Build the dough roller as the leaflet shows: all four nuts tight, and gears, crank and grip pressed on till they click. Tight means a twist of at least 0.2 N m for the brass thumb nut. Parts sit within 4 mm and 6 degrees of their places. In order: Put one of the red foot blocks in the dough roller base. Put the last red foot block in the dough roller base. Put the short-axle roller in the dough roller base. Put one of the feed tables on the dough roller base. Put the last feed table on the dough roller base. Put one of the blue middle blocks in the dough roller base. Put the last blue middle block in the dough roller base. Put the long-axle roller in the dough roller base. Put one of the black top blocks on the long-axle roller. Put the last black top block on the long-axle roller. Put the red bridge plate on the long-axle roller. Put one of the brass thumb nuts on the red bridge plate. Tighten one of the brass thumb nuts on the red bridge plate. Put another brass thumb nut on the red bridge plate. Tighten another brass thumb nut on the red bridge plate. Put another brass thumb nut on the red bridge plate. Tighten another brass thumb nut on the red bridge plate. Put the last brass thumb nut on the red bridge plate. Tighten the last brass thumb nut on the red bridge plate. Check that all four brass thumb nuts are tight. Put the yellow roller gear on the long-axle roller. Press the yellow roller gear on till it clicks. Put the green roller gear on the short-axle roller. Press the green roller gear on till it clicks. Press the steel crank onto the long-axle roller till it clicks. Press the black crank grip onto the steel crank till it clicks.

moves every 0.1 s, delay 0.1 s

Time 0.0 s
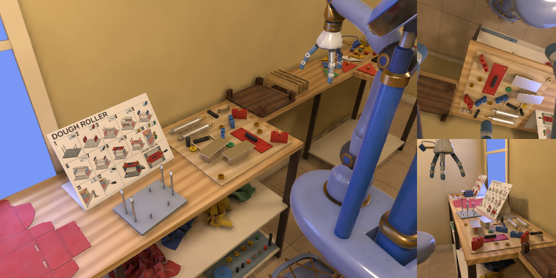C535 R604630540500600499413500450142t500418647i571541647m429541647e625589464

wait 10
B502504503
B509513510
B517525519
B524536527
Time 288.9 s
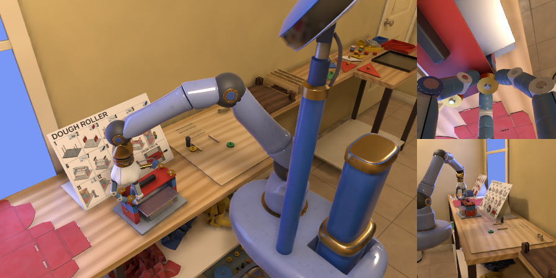C535 R435696441500600500483500401021t500483645i517511646m484508646e511607456

R501500501500503500500
R501500501500514500500t500515492m522488486
R501500501500527500500
R501500500500539500500
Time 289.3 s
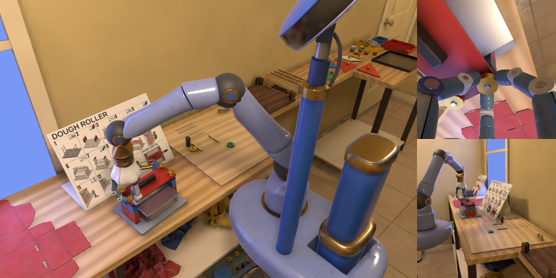C535 R435696441500600500470500405019t500484645i516510645m485509645e511607456

R501500500499545500500
R501500500499547500500
R501500500500548500500
R501500500500548500500i476490487m520486487e502500487
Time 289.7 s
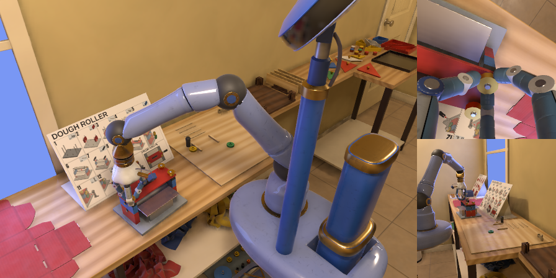C535 R435696441500600500418500443019t500484645i519507646m486510645e512607453

R501500499500548500500
R500500499500548500500i474497488m519484487
R500500499499548500500
R500500499499547500500i474498487
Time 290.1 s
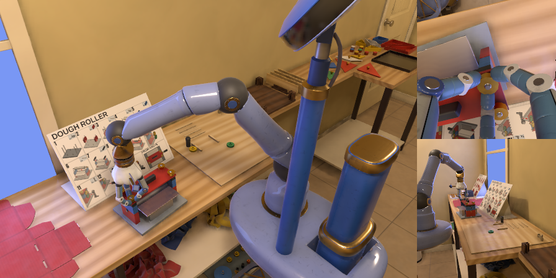C535 R436696441500600500400500502019t500484645i518504645m486510645e512607448

R500500499500548500500
R499500499500548500500i473500487m519483487
R499500500500547500500
R498500501500543501500i471502486m520485486
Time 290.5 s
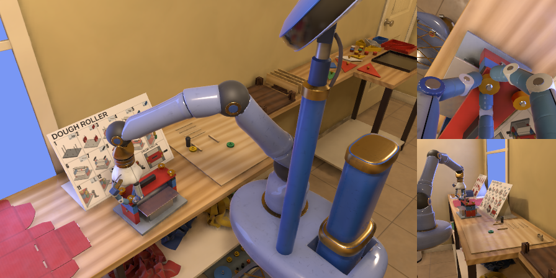C535 R436696440500600500431500572018t500485644i519503645m485508645e513607444

R498500501500535501500t500509495i477499490m515488490
R498499501500520500500t500503499i493500498m505495498
R498500502500508500500t500499500i500501500m499498500
Ri502502500m499499500
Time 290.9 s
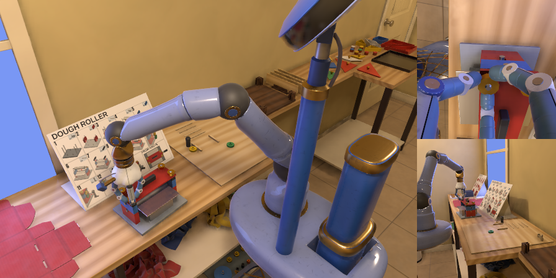C535 R435696440501600501465500594019t500484645i518502645m485510646e513608441

R500500501t500500499i503502500m499500499
Rt500499499i503502500m498500499
Rt500498499m497501500
R500500500
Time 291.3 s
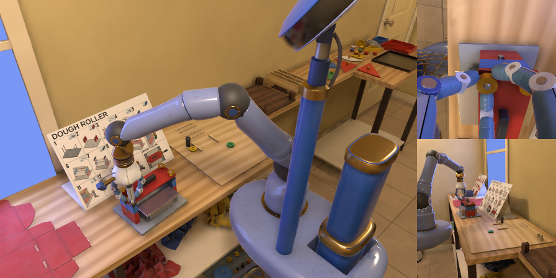C535 R435696441500600500466500594025t500481645i522504645m483510645e513608441

Rt500496502i496506502m500500502
Rt500496502i491503502m503498501
Rt500496502i495504501
Ri497501500m504498500
Rt500501500i497500499m501499499
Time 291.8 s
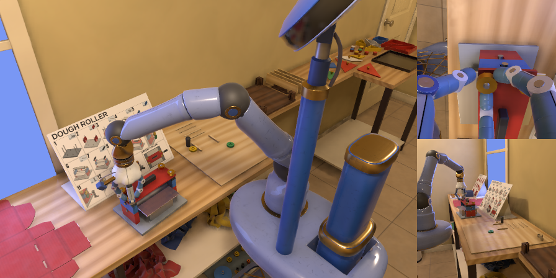C535 R435696441500600501466499594026t500476646i518508647m483510647e513608441

Rt500506497i491496496m507496496
Rt500513495i483492491m515491492
Rt500517492i475488485m523487486
Rt500515493i475488485m523487485
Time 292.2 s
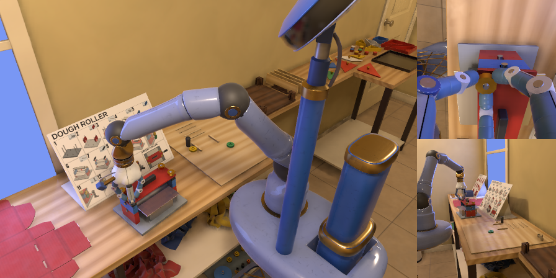C535 R435696441500600501466499594019t500482644i516507646m485508646e513608441

hold
R501500499499504500500t500513494
R501500499499522500500
R501500499500542500500i475490486e500502488
R500500499500552500500
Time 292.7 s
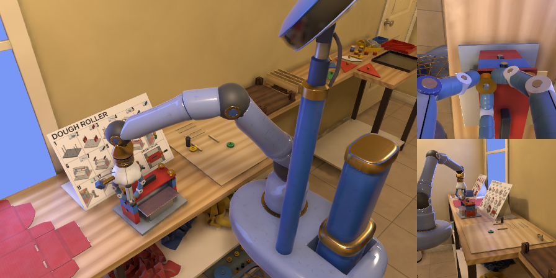C535 R435696441500600500479500598018t500483644i517505646m486510645e513608441

R500500499499551500500i473496486m519482486
R500500500499533500500i471499485m516478486
Rt500513493i473501486m514475486
Ri474503488m513474487
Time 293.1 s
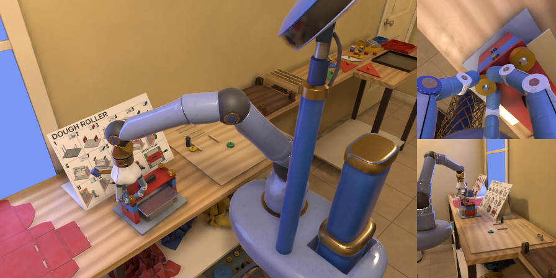C535 R435696441500600500542500591018t500483644i515500644m491516645e513609437

Ri474503488m512472486
Rt500510495i481499491m512479490
Rt500504499i493500498m504494498
Rt500499500i501499500m500501500
Ri501500500m499501500
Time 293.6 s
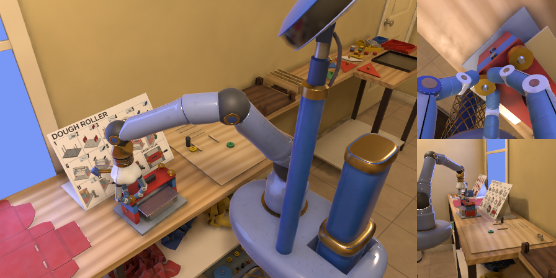C535 R435696441500600500544500590018t500482645i515501645m490516645e513609436

Rt500498500i501501499m498500500
Rt500498500m497500500
Rt500497500i501502499m496500500
Rt500499500
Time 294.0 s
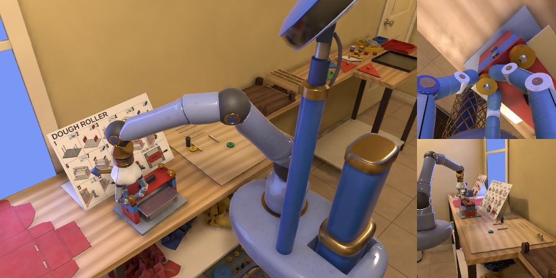C535 R435696441500600500544500590024t500480645i519501645m490518645e513609436

Rt500501500m497500500
Rm497500500
R500499500500499500500i499500500
R500497500501489500500m500500501
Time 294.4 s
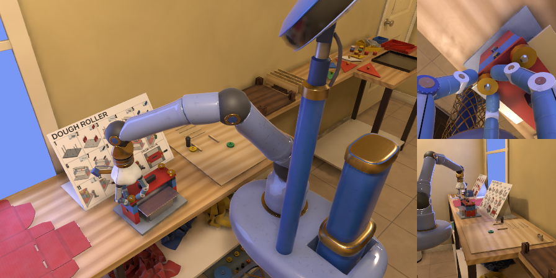C535 R435696440500600500544500590026t500480645i520503644m486518645e513609436

R500496500501477500500m501500500
R501497501500464500500i498500500
R501499501500454500500
R501500501500450500500i498499499m501500500
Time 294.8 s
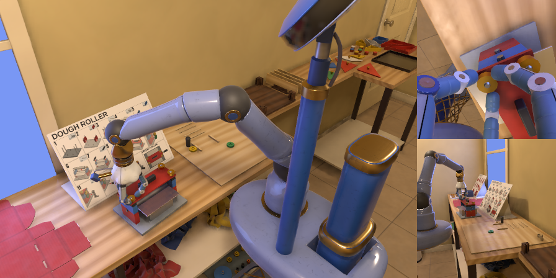C535 R435695441500600500504500600026t500480645i520504645m486518645e513608438

R500500500500450500500
R500499500500450500500
R501500500500451500500i498498499
R501502500500458500500e500500505
